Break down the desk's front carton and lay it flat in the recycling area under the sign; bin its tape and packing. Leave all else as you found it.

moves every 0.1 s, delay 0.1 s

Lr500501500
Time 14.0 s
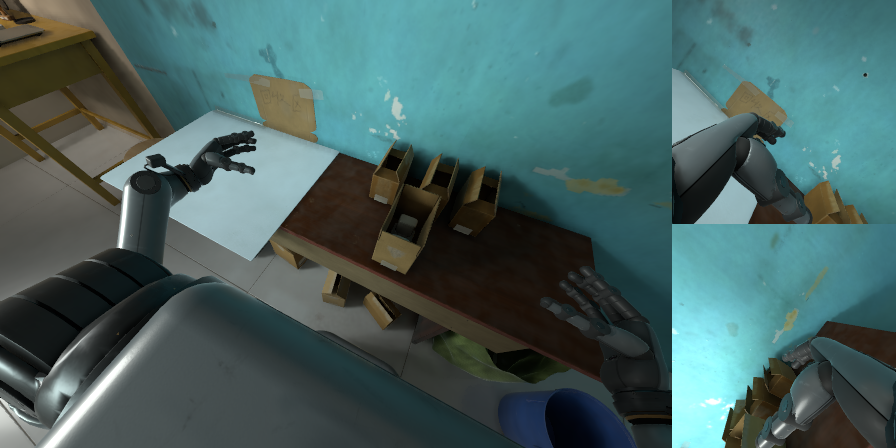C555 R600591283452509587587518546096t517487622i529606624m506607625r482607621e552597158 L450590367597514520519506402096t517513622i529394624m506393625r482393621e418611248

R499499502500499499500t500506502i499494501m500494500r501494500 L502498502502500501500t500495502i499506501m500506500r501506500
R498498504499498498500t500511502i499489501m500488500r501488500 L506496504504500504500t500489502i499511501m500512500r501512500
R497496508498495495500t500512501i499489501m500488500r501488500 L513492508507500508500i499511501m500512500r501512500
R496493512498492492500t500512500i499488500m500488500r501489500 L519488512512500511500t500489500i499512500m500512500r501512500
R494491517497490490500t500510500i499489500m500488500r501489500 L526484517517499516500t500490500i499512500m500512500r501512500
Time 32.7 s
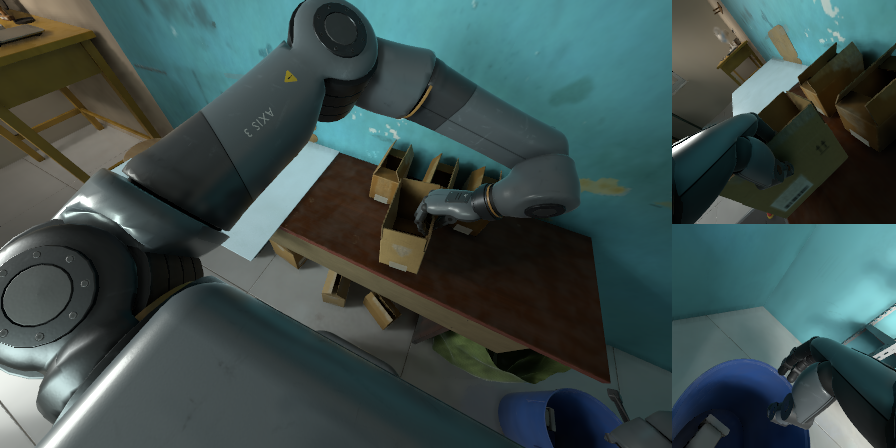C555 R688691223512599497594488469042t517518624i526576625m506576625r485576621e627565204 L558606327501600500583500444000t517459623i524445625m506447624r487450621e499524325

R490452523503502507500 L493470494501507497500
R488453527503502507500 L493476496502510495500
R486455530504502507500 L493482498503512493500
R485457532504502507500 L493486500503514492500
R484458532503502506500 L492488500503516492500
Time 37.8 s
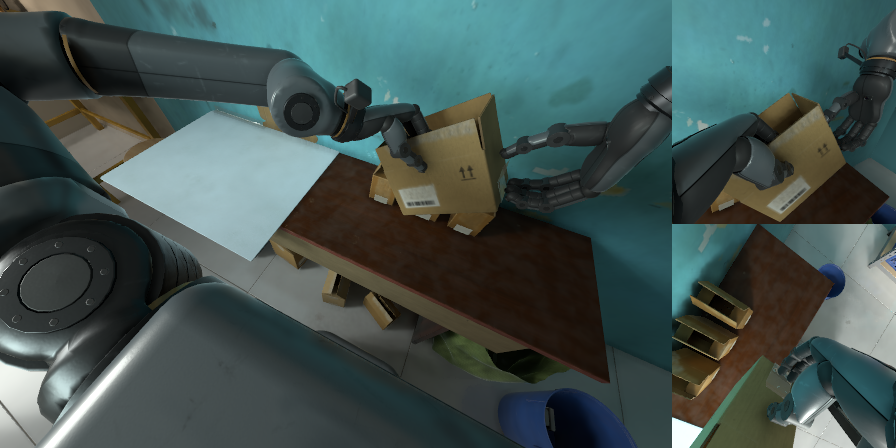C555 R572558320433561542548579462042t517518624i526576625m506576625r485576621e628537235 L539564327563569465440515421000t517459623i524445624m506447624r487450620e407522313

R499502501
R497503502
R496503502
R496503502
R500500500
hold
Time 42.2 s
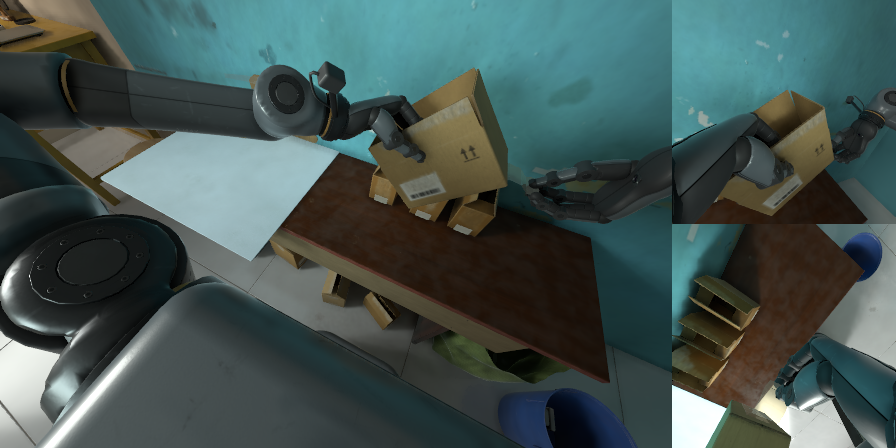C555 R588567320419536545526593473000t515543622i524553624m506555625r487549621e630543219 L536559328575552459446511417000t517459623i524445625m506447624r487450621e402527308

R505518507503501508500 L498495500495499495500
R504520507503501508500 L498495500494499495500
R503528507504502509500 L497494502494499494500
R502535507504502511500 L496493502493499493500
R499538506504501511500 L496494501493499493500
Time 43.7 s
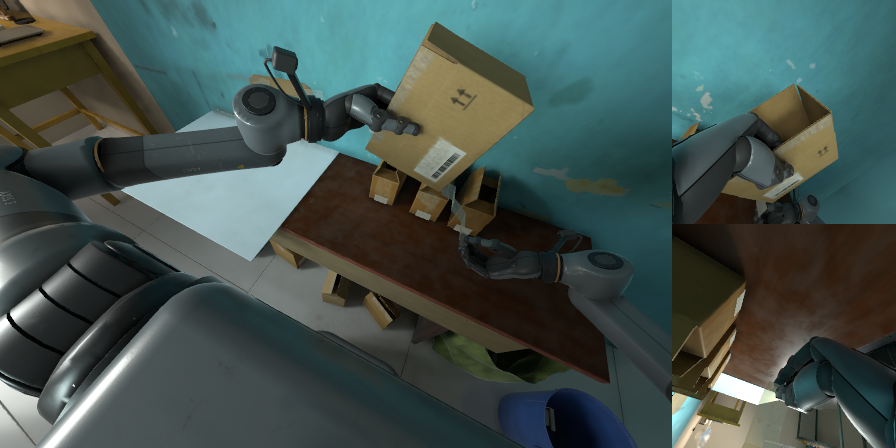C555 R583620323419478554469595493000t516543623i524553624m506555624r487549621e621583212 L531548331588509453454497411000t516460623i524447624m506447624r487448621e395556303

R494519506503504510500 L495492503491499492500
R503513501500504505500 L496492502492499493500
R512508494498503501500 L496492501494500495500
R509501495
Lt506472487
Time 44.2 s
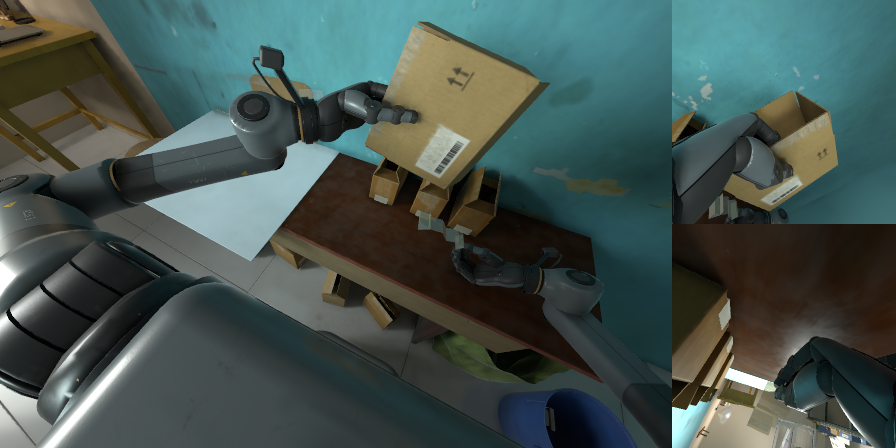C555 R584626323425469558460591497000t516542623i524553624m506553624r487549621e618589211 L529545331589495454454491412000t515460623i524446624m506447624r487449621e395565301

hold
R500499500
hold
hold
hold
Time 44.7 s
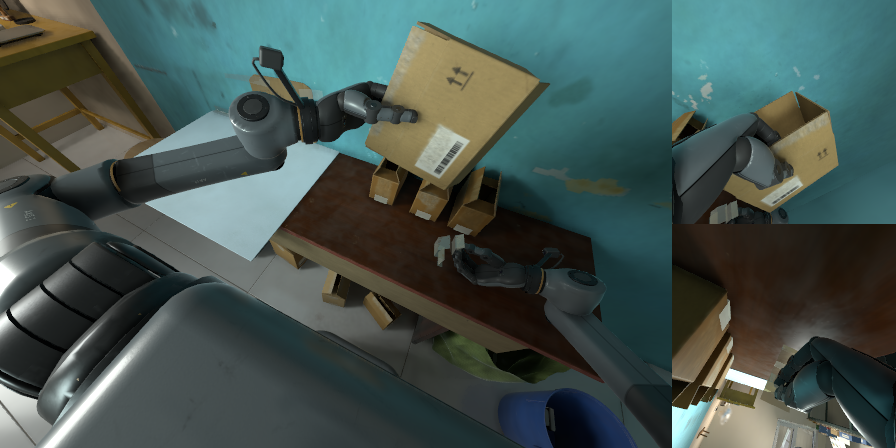C555 R584625323425469558460592497000t516542623i524553624m506553624r487549621e618589211 L529545331589495454454491412000t516460623i524446624m506447624r487449621e395565301

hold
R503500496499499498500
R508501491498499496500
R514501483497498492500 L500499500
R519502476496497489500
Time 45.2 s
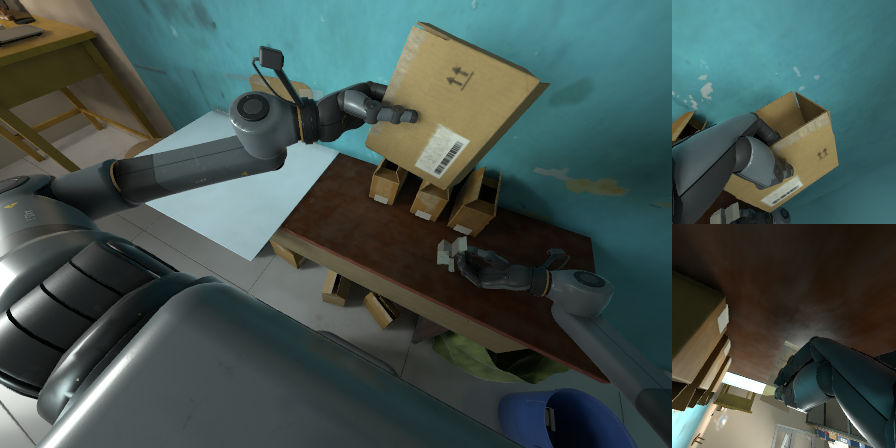C555 R586626320423474558464593495000t516542623i524553624m506553624r487549621e619587210 L530545331589495454454491412000t516460623i524446624m506447624r487449621e395565301

R525502470495496486500
R528502466494496484500
R529502465494496483500 L500501500499500500500t507472487i499516493
R529502465494496483500 L501503501497499501500e500498501
R529502465493496484500 L502505502494499504500e500490503
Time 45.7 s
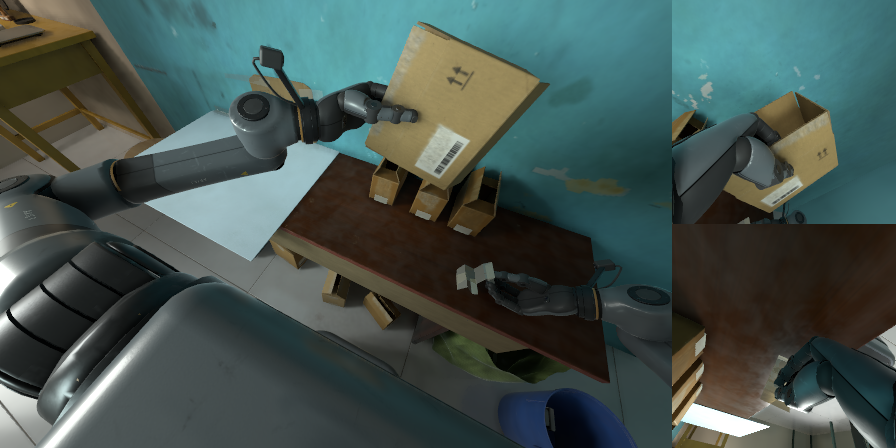C555 R602628301415506553496598482000t516542623i524553624m506553624r487549621e625568198 L530545332589495454454489412000t517459623i524446624m506447624r487449621e395564301

R529502465493496484500 L503507503491500506500
R529503465494496483500 L504509504488500507500
R528503466494495483500 L505510505485500508500
R529503466493495483500 L505511505484500508500
R529504467493496483500 L505512505484500509500
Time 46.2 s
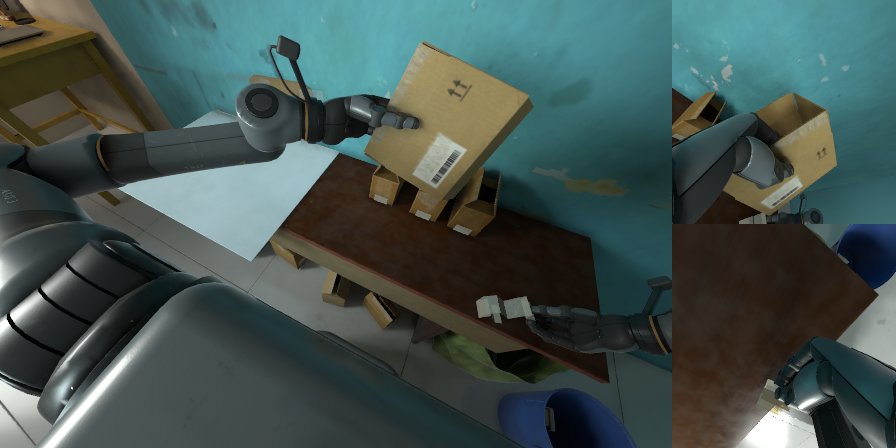C555 R616631284418536545526593473000t516542623i524553624m506553624r487549621e625553193 L532550334589496455457466417000t517459623i524446624m506447624r487450621e395554304

R529504467494496484500 L504512506484500509500
R529504467494496484500 L504512506485500509500
R530505468493496483500 L504512506485500509500
R530506469493496483500 L504511506484500509500
R529506470494496483500 L505511506484500509500
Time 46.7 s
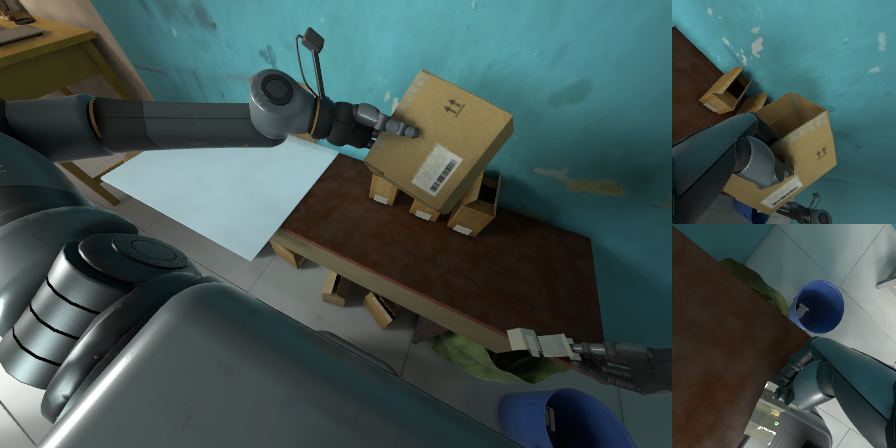C555 R635636264434568532558574465000t516542623i524553624m506553624r487549621e622534190 L534558337590497456466433434000t517459623i524446624m506447624r487450621e400539310

R529506470494496483500 L505512506484500509500
R530506470493496483500 L504513506484499509500
R530506471493496483500 L504512505485499509500
R530506472494496483500 L505512505485500509500
R531506472494496483500 L505512505484500509500
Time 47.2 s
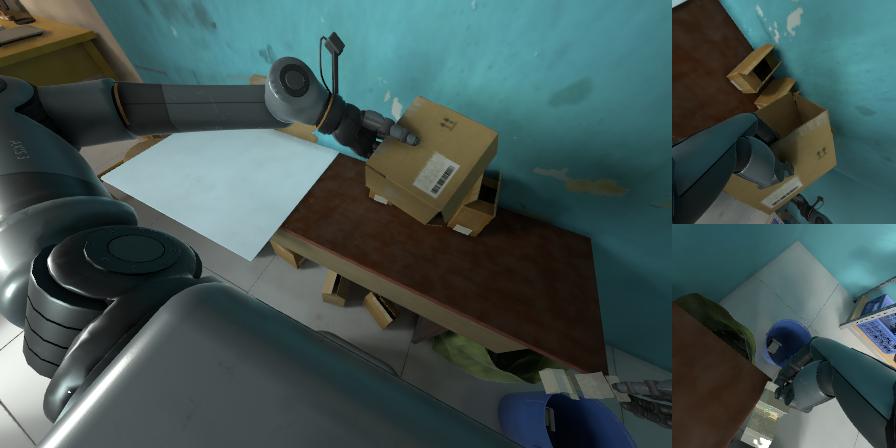C555 R651639250454587520579550463000t516542623i524553624m506553624r487549621e620527191 L537564340590499457478414455000t517459623i524446624m506447624r487450621e404540315

R531505472493496483500 L505512506484500509500
R531503473493497483500 L505511505485500509500
R530502473493497483500 L504510505486500508500
R530501474493496483500 L504509504488500506500
R530499474494496483500 L503507503491500505500
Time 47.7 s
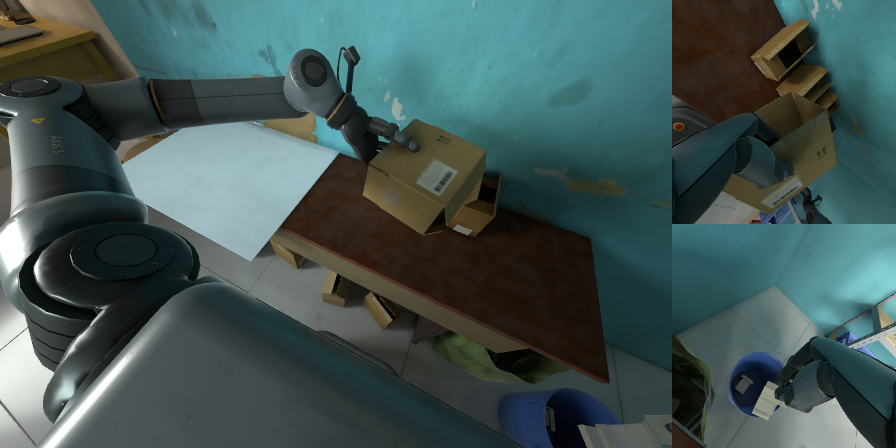C555 R669642234484598507592518465000t516542623i524553624m506553624r487549621e619525191 L539570343590501457493402482000t517459623i524446624m506447624r487450621e411543323

R529499474494496483500 L502503502495500503500
R526503475494496484500 L500501501498500501500
R522510479495497486500 L500500500
R515522484496498490500t507525488m500491495
R509534489497499493500
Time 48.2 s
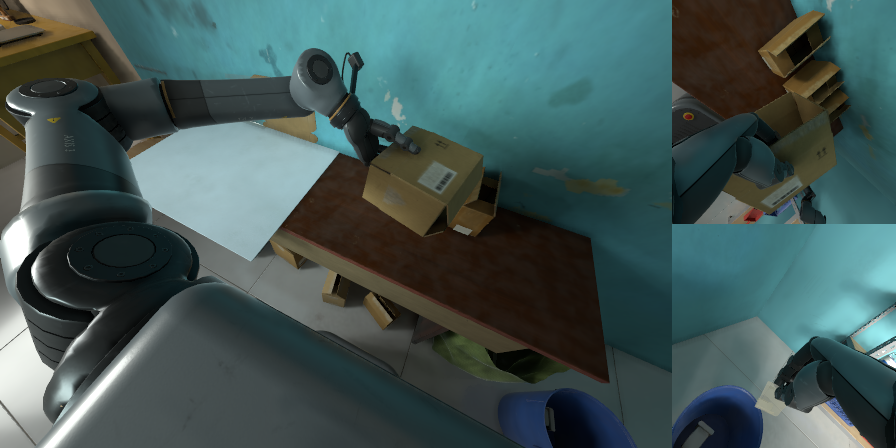C555 R685646220513599496595487471000t516542623i524553624m506553624r487549621e621531189 L540572344590502457496401488000t517459623i524446624m506447624r487450621e414544325

R504544495498499496500
R501551499
R499554500e502553500 Le501500500
R498555501
R498555502
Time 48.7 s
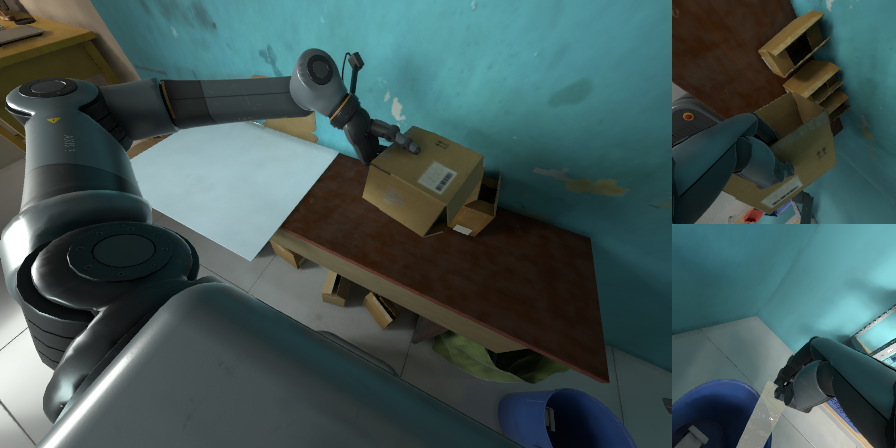C555 R687670219516599495595483472000t517542623i524553624m506553624r487549621e623552187 L540572344590502457496401488000t517459623i524446624m506447624r487450621e414544325

R498555501
R499554501
R499552501
R499549501
R498544500e490537532
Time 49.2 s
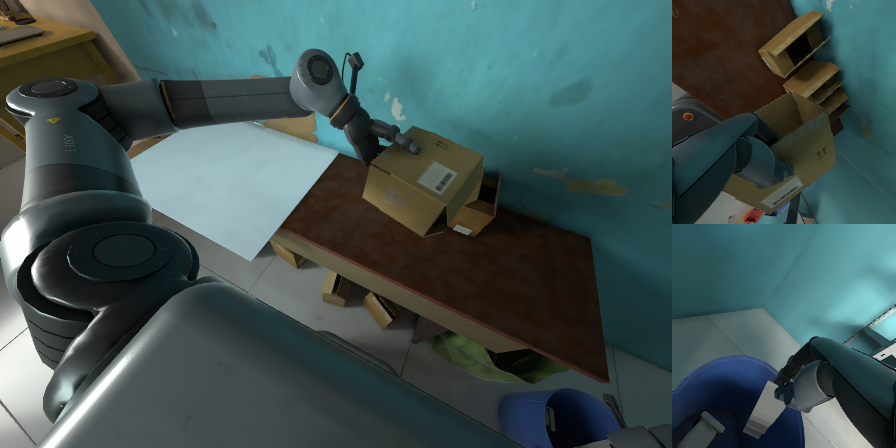C555 R687702219516599495594483472000t517542623i524553624m506553624r487549621e617585196 L540572343590502457496401488000t517459623i524446624m506447624r487450621e414544325

R499535501e492529534
R501526503e490524531
R500517501500500499500e491518522
R499510500t504519492i499488494m500493496e493511514
R499505500t501506498i500496499m500498499e497505508
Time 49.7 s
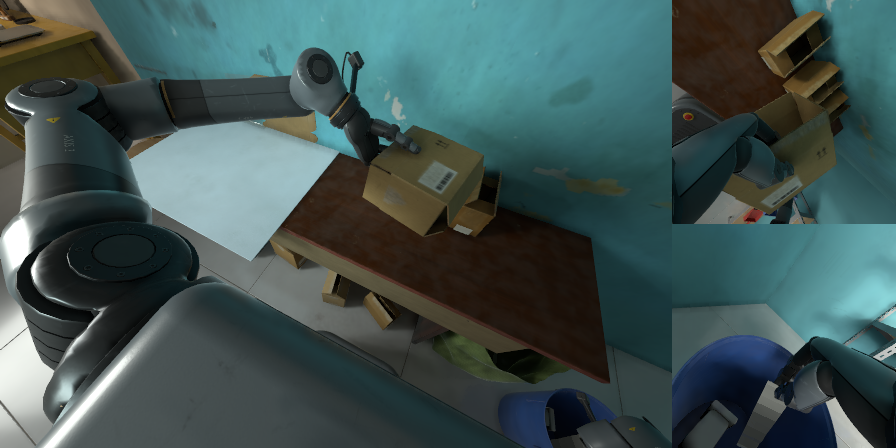C555 R687714219517598495594482472000t517542623i524553624m506553624r487549621e613596210 L540572344590502457496401488000t517459623i524446624m506447624r487450621e414544325

R500501501t500499500i500501500m500501500e500501504
Rt500499500i500501500m500501500r500502500e501499501
Rt501499500i500502500m500502500r500503500
Rt501498500i500502500m500502500r500504500
Rt501494500i501506500m500505500r499507500
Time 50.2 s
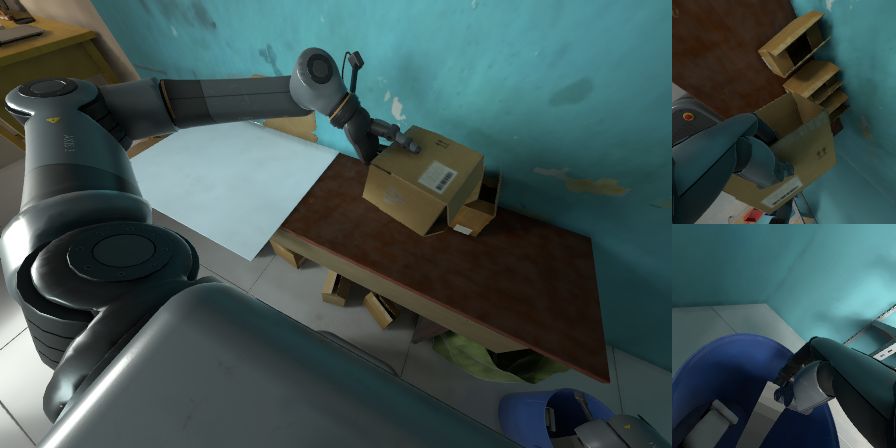C555 R687715219517598495594482472001t517539623i524556624m506556624r487552621e613596211 L540572344590502457496401488000t517459623i524446624m506447624r487450621e414544325

Rt500488500i501511500m500511500r499515501
Rt500486500i501513500m500512500r499513500
Rm500509500r499508499
Rm500505500r499507499
hold
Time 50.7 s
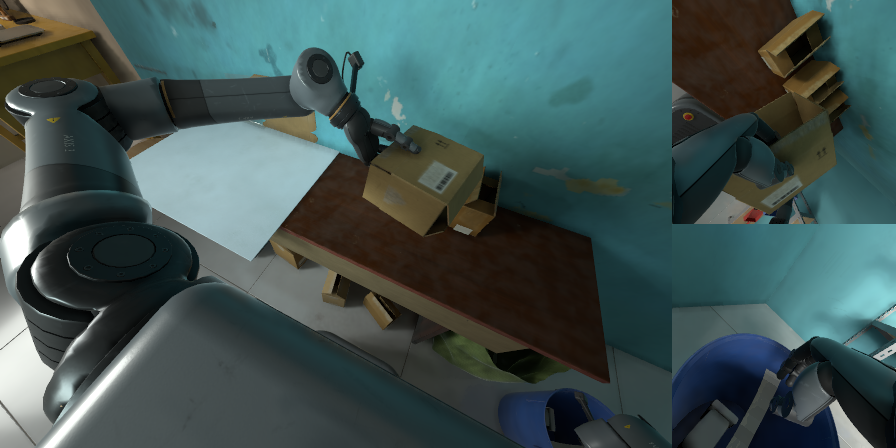C555 R687715219517598495594482472027t517525623i526569624m506569624r486565621e613596211 L540572344590502457496401488000t517459623i524446624m506447624r487450621e414544325

hold
hold
hold
hold
hold
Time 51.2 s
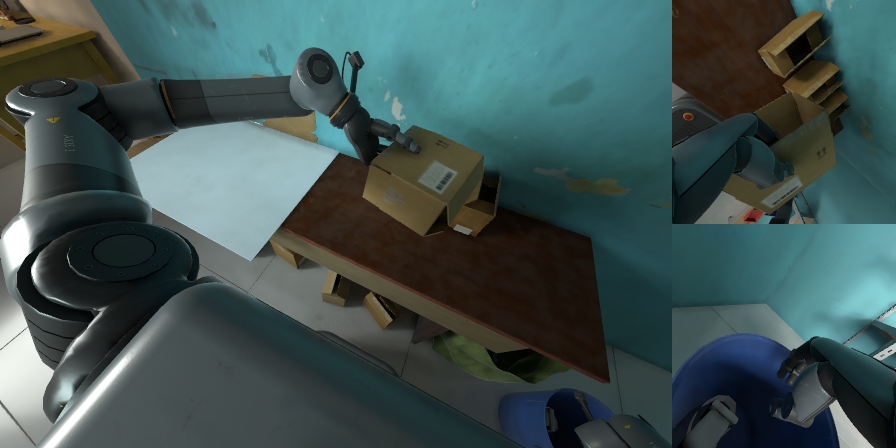C555 R687715219517598495594482472030t517524623i526570624m506570624r485570621e613596211 L540572344590502457496401488000t517459623i524446624m506447624r487450621e414544325

hold
hold
hold
R500494500t500498500i500502500m500502500r500502500
R500486500t500492500i501508500m500507500r499507500e512481490
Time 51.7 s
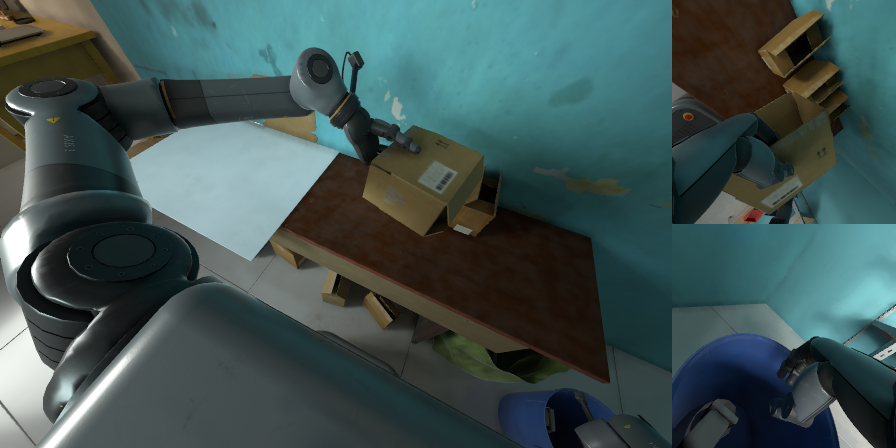C555 R686714219517598495594482472030t517524623i526570624m506570624r485570621e613596211 L540572343590502457496401488000t517459623i524446624m506447624r487450621e414544325

R500474499501500501500t500487500i501513500m500513500r499512500
R499464500502501503500t500483500i502516500m500516500r499516500
R499455501503502506500t500482500i502517500m500518500r499516501
R499450504504503508500t500484501i502517500m500518500r498517500
R499447509505503511500t500485500i502517500m500518500r499515500
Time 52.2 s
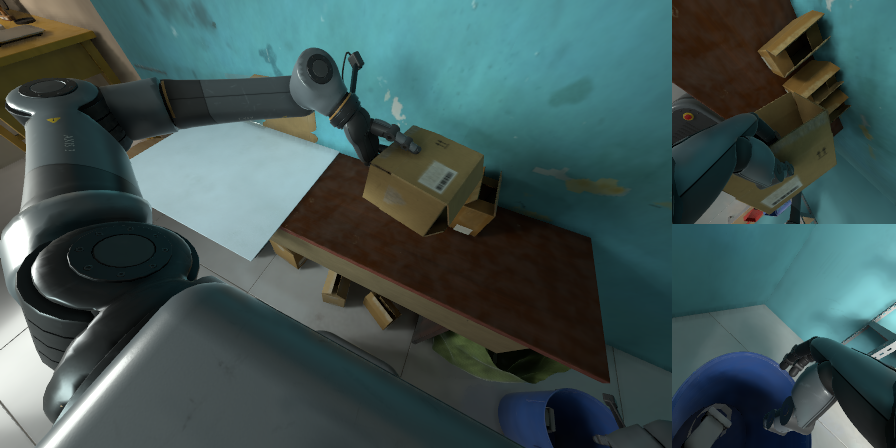C555 R686696220512599498595488470070t517504624i528590625m506590625r484590621e622578201 L540572344590502457496401488000t517459623i524446624m506447624r487450621e414544325

R498447514507504513500t500486498i501512499m500514500r499514500
R497449519508504514500r499509500
R495451524507504513500i500503500
R493453528507503512500
R492455530507503512500r500501500
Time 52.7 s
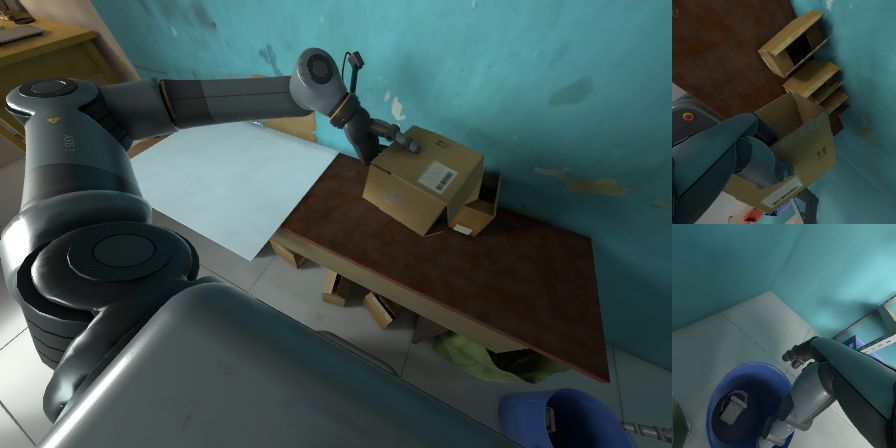C555 R683669230490599509592513463096t517487622i529606623m506607625r482606621e626552194 L540572344590502457496401488000t517459623i524446624m506447624r487450621e414544325

R490457532507503511500 Lt506472486i499518492m500506498r500502499
R488459535506503511500
R486461536506503510500
R484463537506502510500
R481465537505502509500
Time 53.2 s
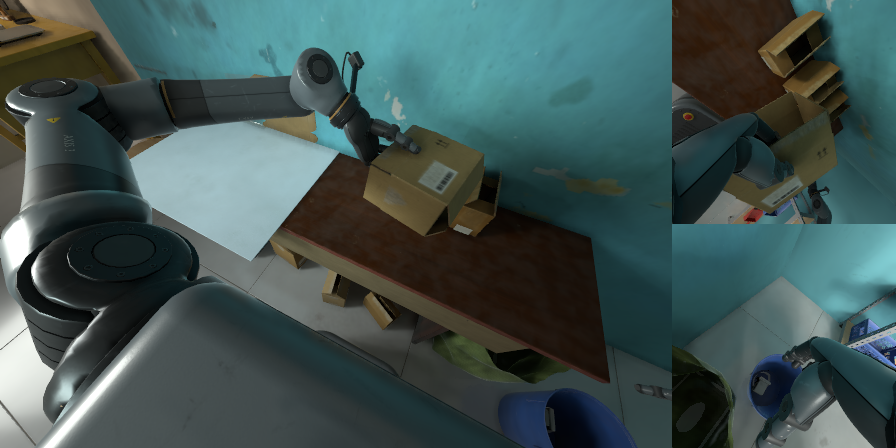C555 R676646247472594521585534461096t517487622i529605624m506607625r482607621e624538192 L540572343590502457496401488000t517459623i524446624m506447625r487449621e414544325

R478468538505503509500
R475470537505503509500
R474471536505502508500
R471473535505502508500
R467475534505502508500
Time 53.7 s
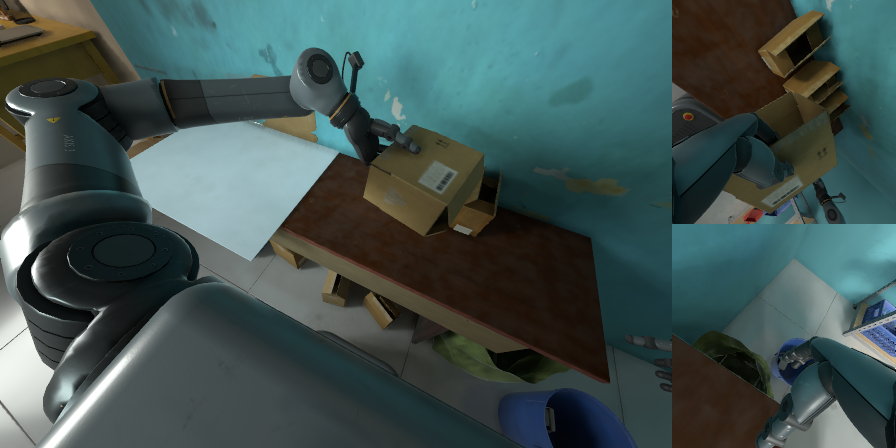C555 R662629267459586530577551461096t517487622i529605624m506607625r482607621e623534193 L540572344590502457496401488000t517459623i524446624m506447625r487449621e414544325

R464477532505502508500
R462478529504502508500
R460478528504502508500
R458479526504502508500
R457480523504502507500
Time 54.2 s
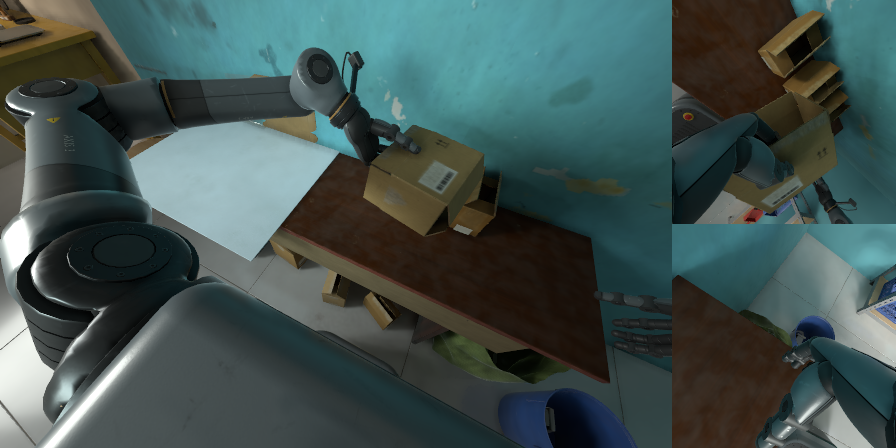C555 R640616284448576539567564463096t517487622i529605624m506607625r482607621e623532194 L540572344590502457496401488000t517459623i524446624m506447625r487449621e414544325

R456480521504502507500
R455480519505502508500
R454480518505502508500
R454480517505503509500
R454480517505503509500
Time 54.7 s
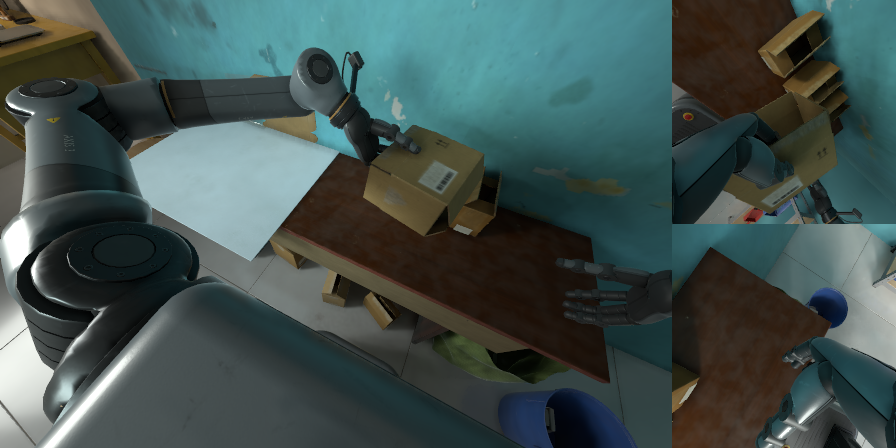C555 R615605294440565547556576465096t517487622i529605624m506607625r482607621e623531195 L540572344590502457496401488000t517459623i524446624m506447625r487449621e414544325

R453481517505502510500
R454482518506502511500
R456486520506503510500
R459489522506503509500
R465493522504502508500
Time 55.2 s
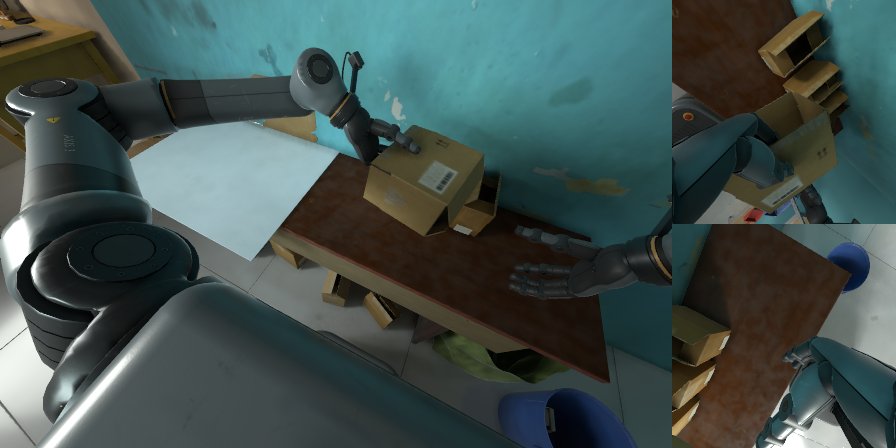C555 R588594306432547557537588472096t517487622i529605624m506607625r482607621e626537199 L540572344590502457496401488000t517459623i524446624m506447625r487449621e414544325

R473496519503501505500
R481498514
R489499509501500501500
R495500504
hold
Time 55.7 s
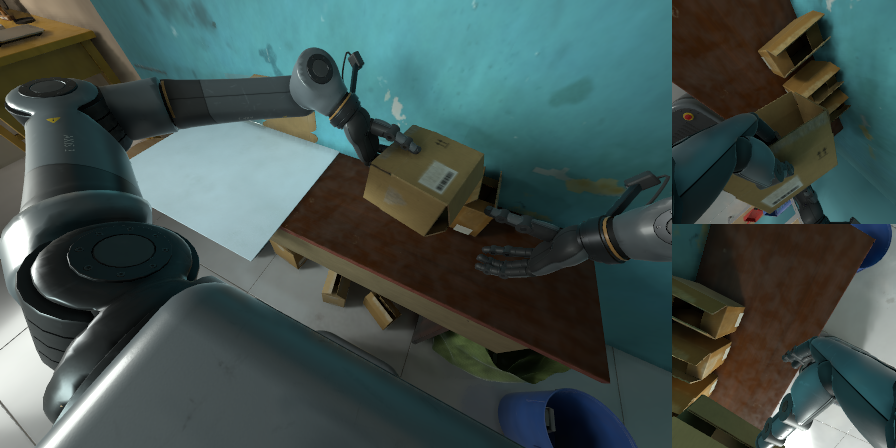C555 R578593312430541559532591474096t517487622i529605624m506607625r482607621e629545207 L540572343590502457496401488000t517459623i524446624m506447625r487449621e414544325

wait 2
R500500500
R499500502
R496500506
R493501509
R491501511
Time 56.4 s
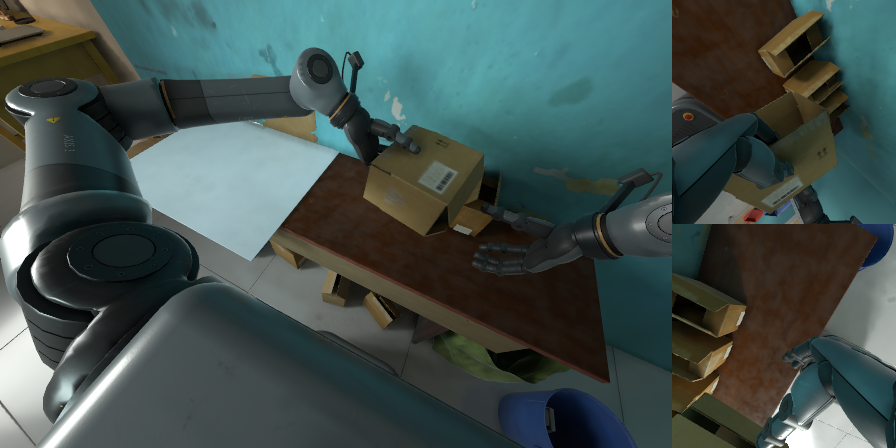C555 R577593314430541559532591474096t517487622i529605624m506607625r482607621e629546208 L540572344590502457496401488000t517459623i524446624m506447625r487449621e414544325

R491500512500499501500
R491500511
R491501511501499500500
R492501510
R495500507
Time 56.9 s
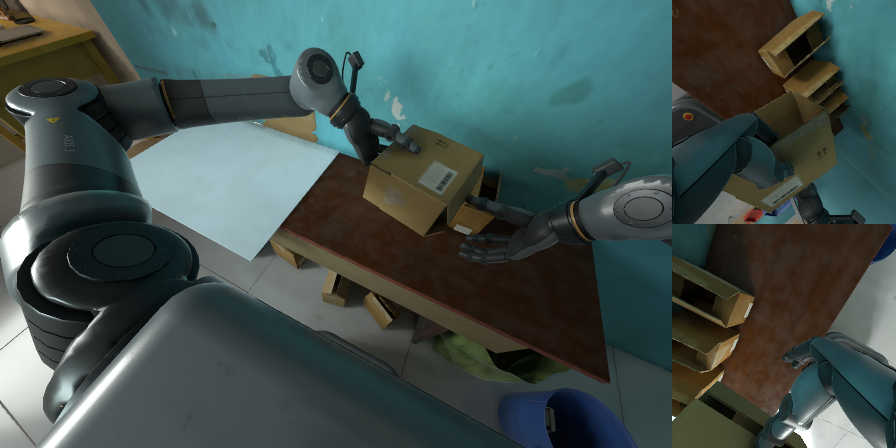C555 R572593321429540558532591475096t517487622i529605624m506607625r482607621e630552218 L540572343590502457496401488000t517459623i524446624m506447625r487449621e414544325

Re500498504 Li499517492m500507497
R499499500
hold
R500500500500500501500
hold
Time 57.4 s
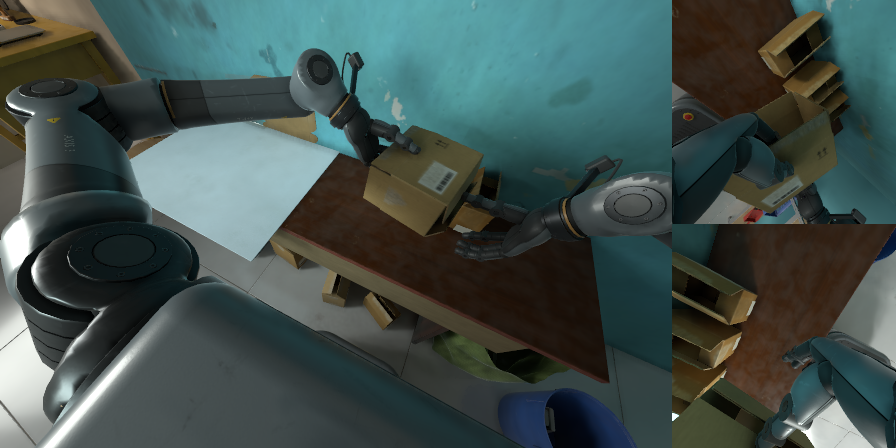C555 R571594321429540558531592475096t517487622i529605624m506607625r482607621e630552218 L540572344590502457496401488000t517459623i524446624m506447625r487449621e414544325

hold
R499500500
R497500502
R496500503
R496500503
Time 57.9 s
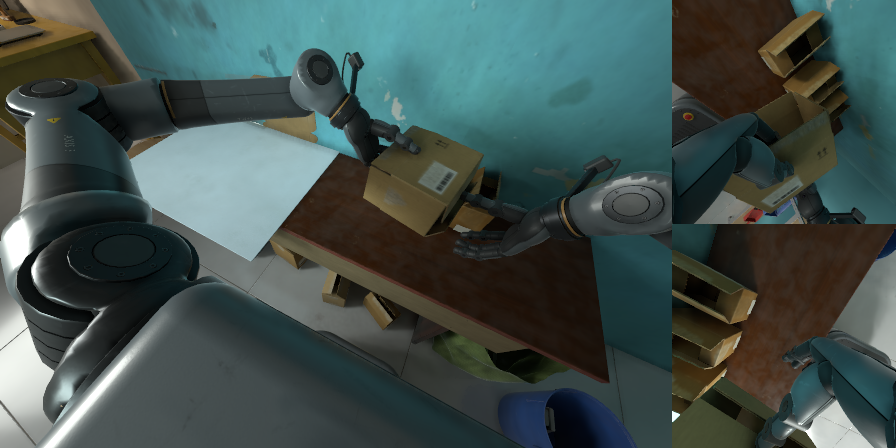C555 R570594322429540558531592475096t517487622i529605624m506607625r482607621e630552219 L540572344590502457496401488000t517459623i524446624m506447625r487449621e414544325

R496500503
R496499503
R500500500
hold
hold
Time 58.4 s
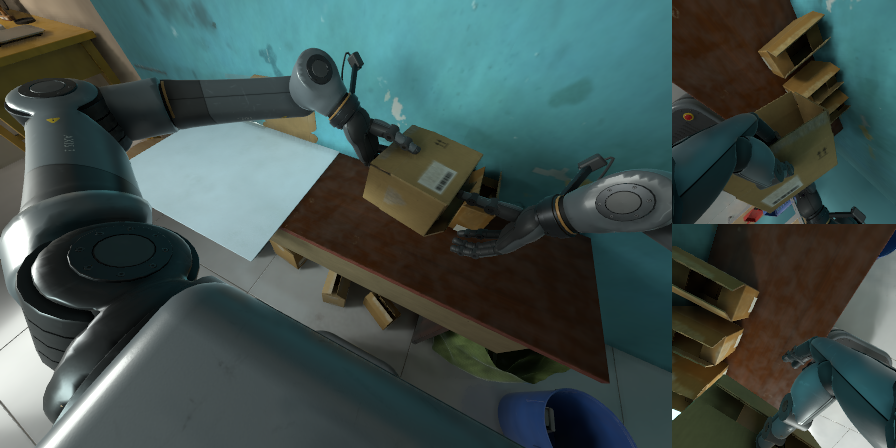C555 R569594323429540558531592475096t517487622i529605624m506607625r482607621e630553221 L540572344590502457496401488000t517459623i524446624m506447625r487449621e414544325

hold
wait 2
R500499500
R501499499
R502501498501500499500
R501507498
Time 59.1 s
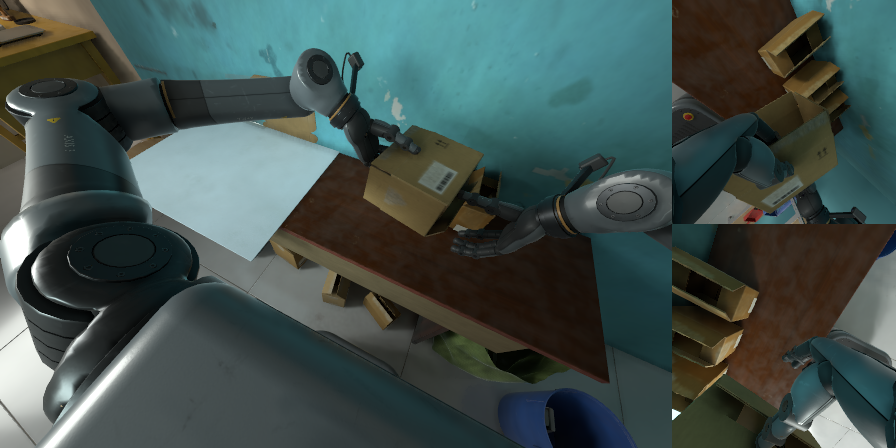C555 R570594323429540558531592475096t517487622i529605624m506607625r482607621e630553220 L540572343590502457496401488000t517459623i524446624m506447625r487449621e414544325

R500513499
R501517499
R503517498
R505518495500500501500 Lt505473487m500508496
R507519493501500502500
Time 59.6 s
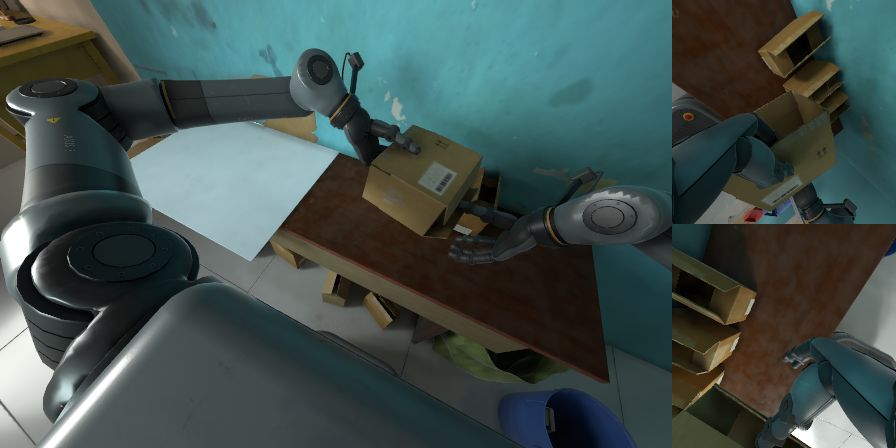C555 R570600322429540558532592476096t517487622i529605624m506607625r482607621e630555219 L540572343590502457496401488000t517459623i524446624m506447625r487449621e414544325

R507520494502500502500
R505519497503500503500
R499510501504500504500
R493498505504500505500
R491492507504500505500
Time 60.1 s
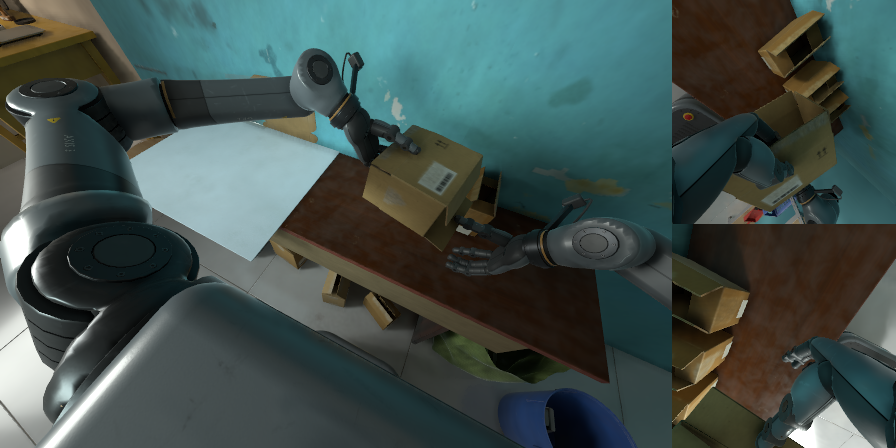C555 R572609321427532560526595481096t517487622i529605624m506607625r482607621e629559214 L540572344590502457496401488000t517459623i524446624m506447625r487449621e414544325

R491492508504500505500
R491493508504500506500
R490492508505500506500
R490492507505500505500
R490491507505500505500
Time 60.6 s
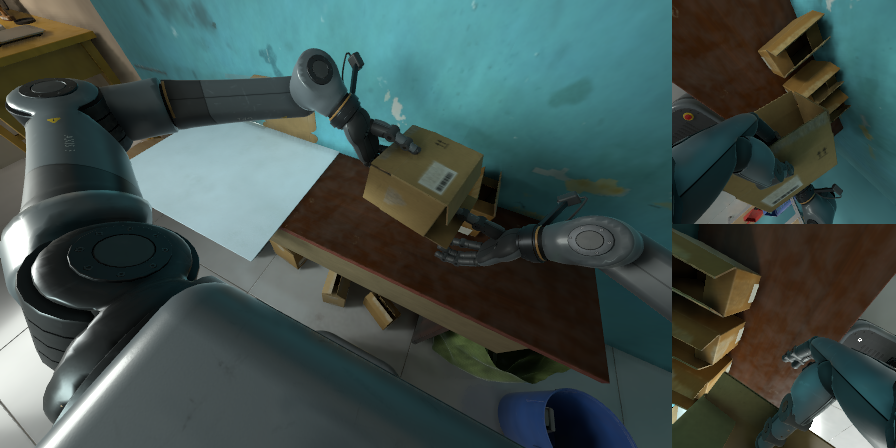C555 R567605324424521562517598488096t517487622i529605624m506607625r482607621e629562215 L540572343590502457496401488000t517459623i524446624m506447625r487449621e414544325

R491489506505500507500
R494485505506500508500
R501482499505500505500
R506482494
R508484493
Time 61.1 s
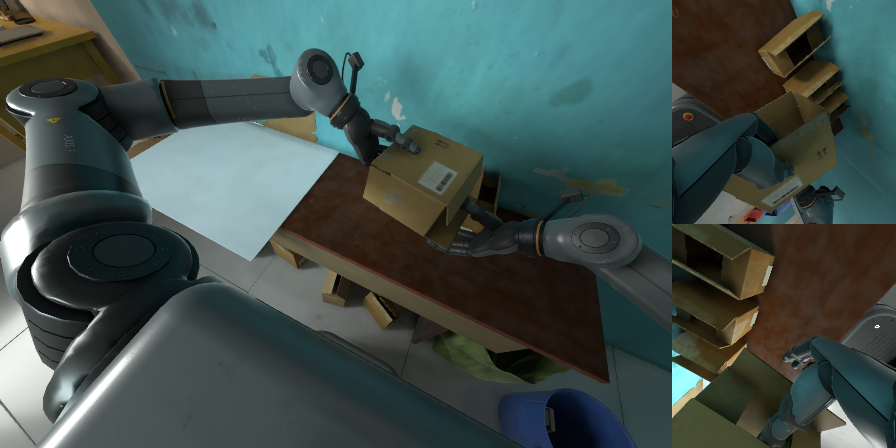C555 R564597327422506563506600497096t517487622i529605624m506607625r482607621e628565214 L540572343590502457496401488000t517459623i524446624m506447625r487449621e414544325

R507487494
R507488495
R507487495
R506486495498500499500
R506485495497500497500
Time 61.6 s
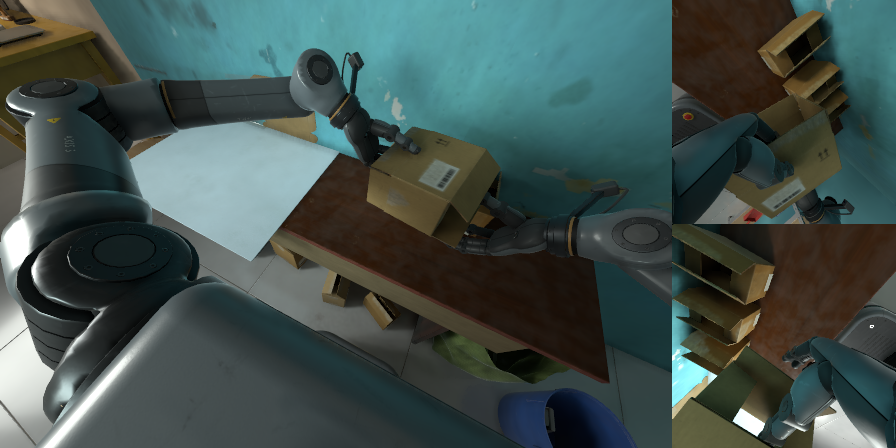C555 R569589323423506563506600497096t517487622i529605624m506607625r482607621e629558209 L540572344590502457496401488000t517459623i524446624m506447625r487449621e414544325

R506484495497500497500
R505486495497500497500
R502497498498502497500
R498508501498504497500
R496513502498504497500
